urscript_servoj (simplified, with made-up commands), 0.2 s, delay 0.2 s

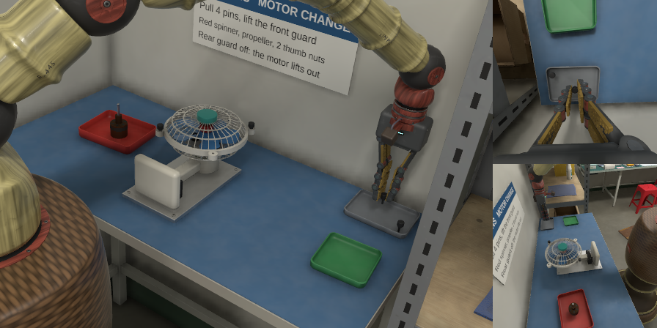R joints 19 50 21 54 1 55 -32, 756 -237 869, 0 2 -100, -21 98 2, 11. Torso joints 248. Base. Camera -216 -705 1565, 63 56 -54, 70 -71 9
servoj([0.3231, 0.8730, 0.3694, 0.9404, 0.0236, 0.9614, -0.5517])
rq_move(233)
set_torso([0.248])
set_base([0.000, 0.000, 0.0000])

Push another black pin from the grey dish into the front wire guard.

servoj([0.2105, 0.6897, 0.4354, 1.1115, 0.0242, 0.9169, -0.5213])
rq_move(255)
set_base([0.000, 0.000, -0.0002])
